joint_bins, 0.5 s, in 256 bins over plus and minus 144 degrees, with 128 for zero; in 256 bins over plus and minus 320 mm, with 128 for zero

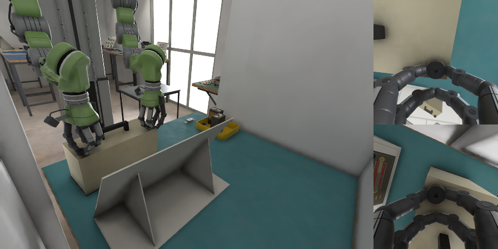R joints 2 0 41 64 131 133 -74, 524 -213 160, -1 0 -100, -92 -40 1, 20, tips 18 -17 146, 18 19 146, -18 5 141, -18 -5 141. L joints -20 11 31 62 133 130 72, 533 36 160, 0 0 -100, -16 99 0, 20, tips 18 18 145, 18 -18 146, -18 -6 141, -18 3 141. Torso joints 836. Base. Camera 1054 -349 494, -59 67 -45, 72 69 7

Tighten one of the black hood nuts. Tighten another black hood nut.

129 135 119 131 127 130 183 10 128 128 128 128 129 129 128 128 128 128 128 128 126 124 137 121 130 125 75 10 128 129 130 128 126 130 128 126 130 128 130 130 127 128 128 128
